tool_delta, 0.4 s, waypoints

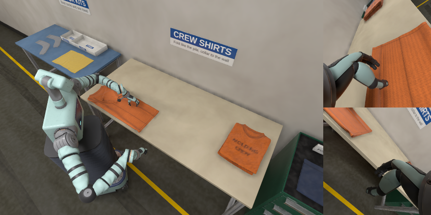R -180 1221 571, 0 100 0, 63 0 78, 44, tips 13 11 105, 18 68 105, 4 68 105. L -284 1227 1046, -7 100 -1, -100 -7 4, 44, tips 13 -11 104, 18 -67 105, 3 -67 105. Base. Camera 1317, -2 77 64, 100 3 0

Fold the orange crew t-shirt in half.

R545554499500500445501t500500500i500500500m500500500 L496436499505499523499t500500500i500500500m500500500 B500500500
